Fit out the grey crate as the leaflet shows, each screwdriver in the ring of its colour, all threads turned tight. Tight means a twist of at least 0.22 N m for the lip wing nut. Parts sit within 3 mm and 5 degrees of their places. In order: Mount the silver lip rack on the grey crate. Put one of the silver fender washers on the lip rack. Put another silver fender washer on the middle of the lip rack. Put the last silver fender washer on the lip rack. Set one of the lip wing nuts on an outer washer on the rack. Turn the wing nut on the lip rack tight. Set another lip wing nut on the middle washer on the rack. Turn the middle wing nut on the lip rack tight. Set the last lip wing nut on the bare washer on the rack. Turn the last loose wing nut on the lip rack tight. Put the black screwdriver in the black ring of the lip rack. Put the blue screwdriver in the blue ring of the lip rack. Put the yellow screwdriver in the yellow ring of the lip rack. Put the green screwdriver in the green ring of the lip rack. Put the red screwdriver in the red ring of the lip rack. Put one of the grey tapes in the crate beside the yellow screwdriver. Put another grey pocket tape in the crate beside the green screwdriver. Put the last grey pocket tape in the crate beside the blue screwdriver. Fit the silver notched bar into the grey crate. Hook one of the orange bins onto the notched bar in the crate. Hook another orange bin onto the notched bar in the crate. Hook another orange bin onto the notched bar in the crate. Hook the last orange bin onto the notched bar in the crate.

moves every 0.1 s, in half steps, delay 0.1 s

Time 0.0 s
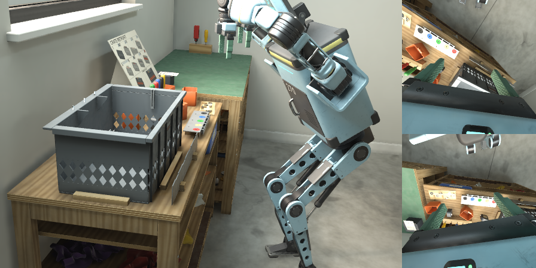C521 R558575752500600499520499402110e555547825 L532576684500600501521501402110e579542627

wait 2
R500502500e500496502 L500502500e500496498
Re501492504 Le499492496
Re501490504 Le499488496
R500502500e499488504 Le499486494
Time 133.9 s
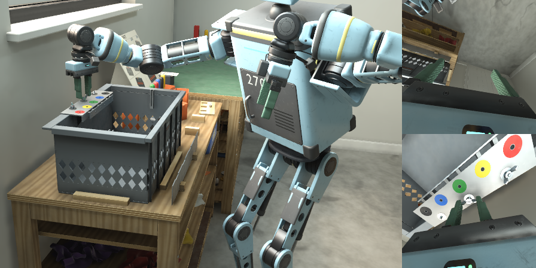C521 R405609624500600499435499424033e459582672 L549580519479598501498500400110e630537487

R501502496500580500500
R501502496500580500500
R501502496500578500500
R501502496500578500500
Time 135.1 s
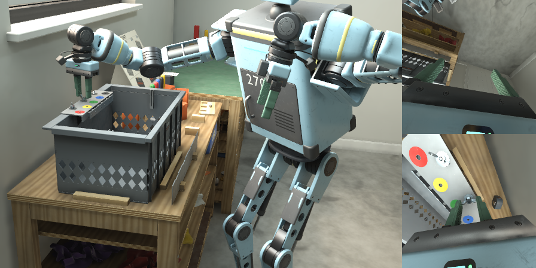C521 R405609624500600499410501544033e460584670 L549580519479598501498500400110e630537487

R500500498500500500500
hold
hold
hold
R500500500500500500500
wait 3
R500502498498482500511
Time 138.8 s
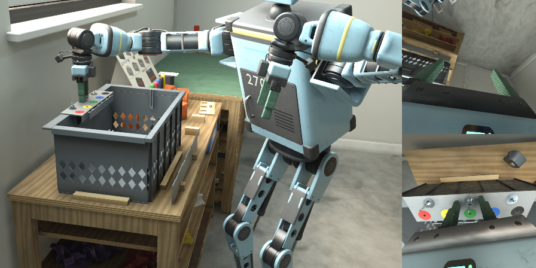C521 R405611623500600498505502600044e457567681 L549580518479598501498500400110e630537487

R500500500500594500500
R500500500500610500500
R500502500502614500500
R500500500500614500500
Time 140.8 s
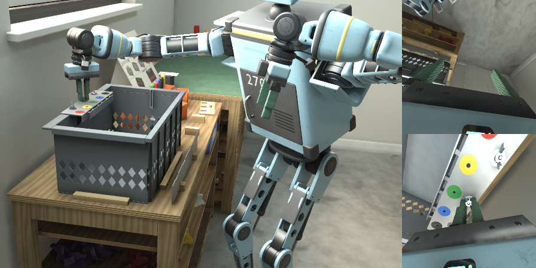C521 R405611624500600499412500452012e458572679 L549580519479598501498500400110e630537487

R501498494498620502500
R501498492498614500500
R499498492498580500500e501500496
R499498492498546502500
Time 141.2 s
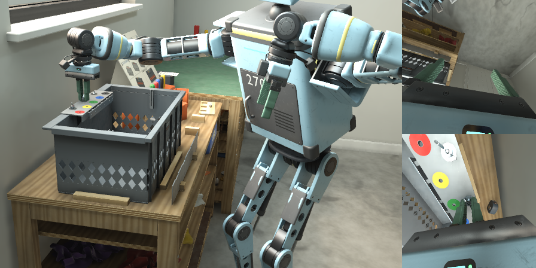C521 R405611624501600499407501538012e458574678 L549580519479598501498500400110e630537487

R499498492498530502500
R499496492498524502500e500518488
R499496492498518502500e505534479
R499496492498510502500e504524483
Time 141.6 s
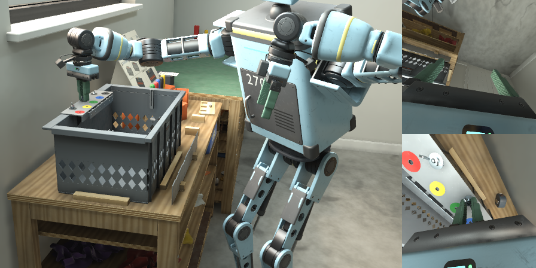C521 R405611624500600499417501555012e459578676 L549580519479598501498500400110e630537487

hold
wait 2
R500500498500500500500
hold
hold
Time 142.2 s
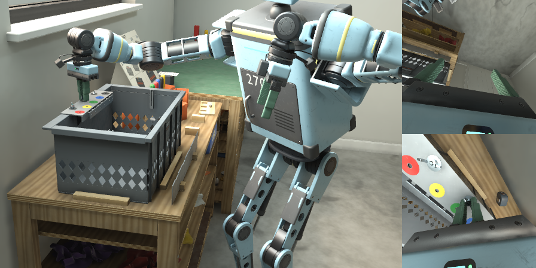C521 R405611624500600499418501557012e459579675 L549580518479598501498500400110e630537487

R500500498
R500500500500500500500
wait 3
R499498496498470500532
R499498494498440500500
R499498494500412500500
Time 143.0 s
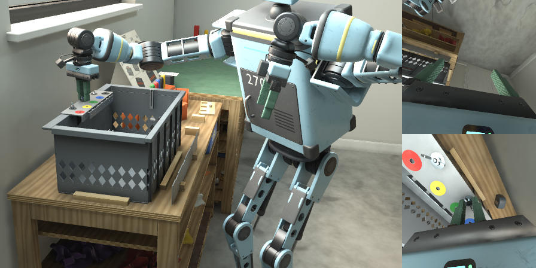C521 R405611624500600498408501538032e459579676 L549580518479598501498500400110e630537487

R498498498500392500500e495478511
R498498500500380500500
R500500502500378500500e498480512
R502500500500380498500
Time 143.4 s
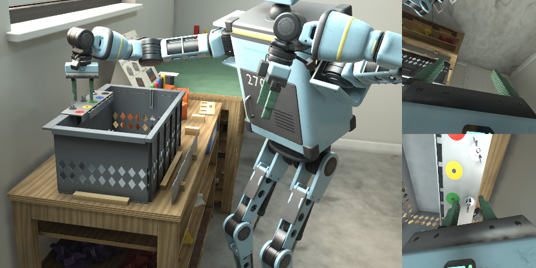C521 R405611623500600499410499456044e458575678 L549580518479598501498500400110e630537487

R500500500500382498500
R500502500500378500500
R498500500500378500500
R500500502500380500500e497486504
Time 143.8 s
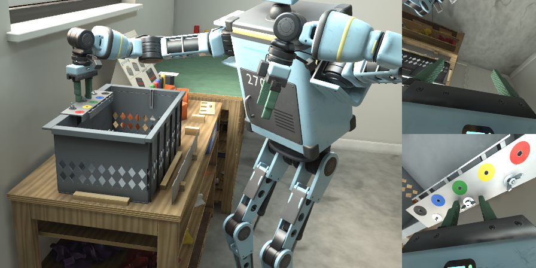C521 R405611623500600499478499403044e458573678 L549580518479598501498500400110e630537487

R500500500500380498500
R500498500500378500500
R500500498500378500500
R500500500500380500500
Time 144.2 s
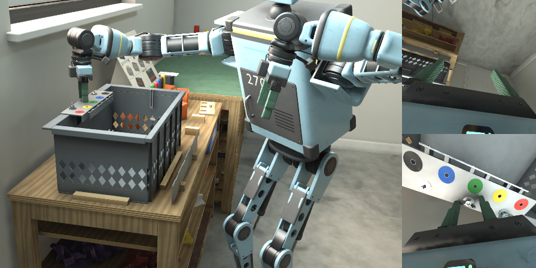C521 R405611623500600498563499422044e458571679 L549580518479598501498500400110e630537487

R500500500500380498500
R500500500500378500500e499488504
R500500500500380500500
R500500502500382500500
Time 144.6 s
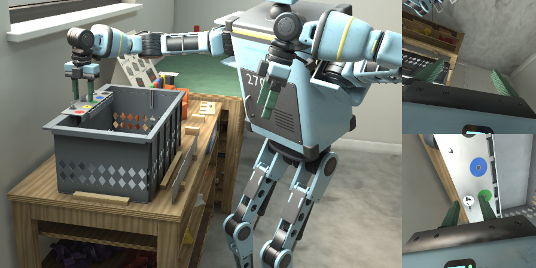C521 R405611623500600498600500499044e458569680 L549580518479598501498500400110e630537487

R500500502500382500500
R500500500500386500500
R500500500500386500500
R500500500500386500500e498490502
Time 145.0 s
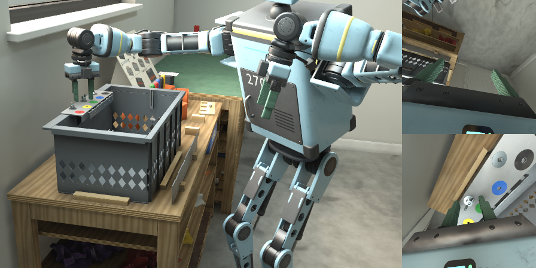C521 R405611623500600498565501576044e458569680 L549580518479598501498500400110e630537487

R500500500500386500500
R500500500500384500500
R500502500500386500500
R500500500500398500500
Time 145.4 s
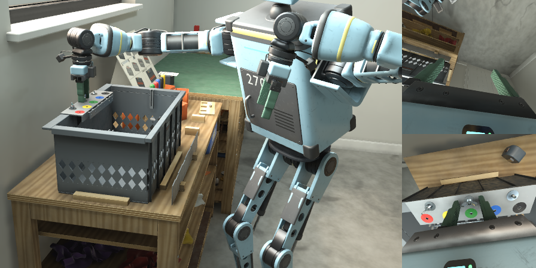C521 R405611623500600499486501599044e457568680 L549580518479598501498500400110e630537487

R500500500500418500462
R500500500500460500500
R500500500500514500500
R500500498500560500500e500496500
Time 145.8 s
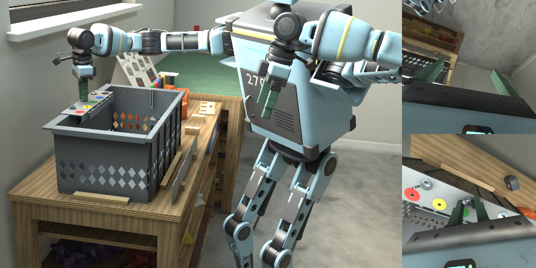C521 R405611624500600499458501591013e457567680 L549580518479598501498500400110e630537487

R502500498500594500500
R502500498500612500500
R502500498500616500500
R502500498500616500500
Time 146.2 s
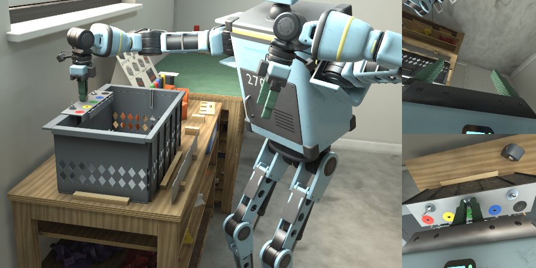C521 R405611624500600499521501598012e457568680 L549580518479598501498500400110e630537487

R502500498500616500500e500500498
R502500498500616500500
R502500498500616500500
R501500496500616502500
